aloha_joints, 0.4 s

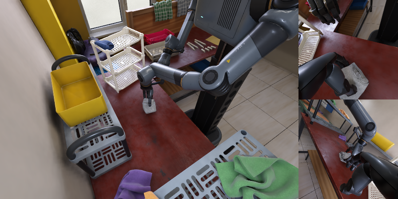R joints -55 47 -23 117 -35 6 45, 227 -219 101, 21 14 -97, 80 54 25, 52, tips 17 13 123, 27 81 125, 6 81 124, -16 81 121. L joints 45 7 -83 73 53 -66 -39, 402 -91 42, 20 41 -89, 41 79 46, 56, tips 17 -10 124, 27 -83 125, 6 -83 125, -16 -83 121. Torso joints 800. Base. Camera 666 444 743, -29 -59 -75, -88 47 -3
[0.780, 0.124, -1.448, 1.279, 0.919, -1.146, -0.685, 0.59, 0.017, -0.010, 0.124, 0.027, -0.083, 0.125, 0.006, -0.083, 0.125, -0.016, -0.083, 0.121, -0.965, 0.823, -0.403, 2.049, -0.611, 0.105, 0.792, 0.54, 0.017, 0.013, 0.123, 0.027, 0.081, 0.125, 0.006, 0.081, 0.124, -0.016, 0.081, 0.121, 0.800, 0.000, 0.000, 0.000]

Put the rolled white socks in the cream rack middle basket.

[0.745, 0.172, -1.383, 1.315, 1.006, -1.079, -0.781, 0.59, 0.017, -0.010, 0.124, 0.027, -0.083, 0.125, 0.006, -0.083, 0.125, -0.016, -0.083, 0.121, -0.965, 0.823, -0.403, 2.049, -0.612, 0.105, 0.792, 0.55, 0.017, 0.013, 0.124, 0.027, 0.082, 0.124, 0.006, 0.081, 0.124, -0.016, 0.081, 0.121, 0.800, 0.000, 0.000, 0.000]
